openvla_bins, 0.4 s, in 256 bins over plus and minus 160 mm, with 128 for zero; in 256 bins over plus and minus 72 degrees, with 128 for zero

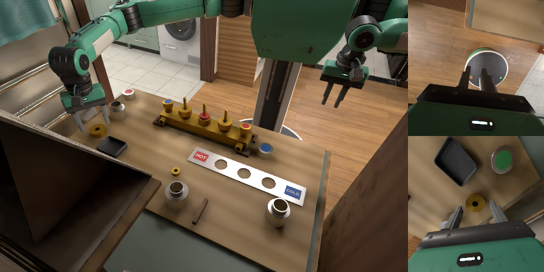R -346 -40 758, -1 72 69, -87 34 -36, 65. L 394 -107 747, -1 72 70, -90 -30 30, 26. Camera 560, 1 -72 -70

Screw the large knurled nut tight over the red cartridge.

129 135 136 128 128 128 152 128 128 128 128 128 128 61
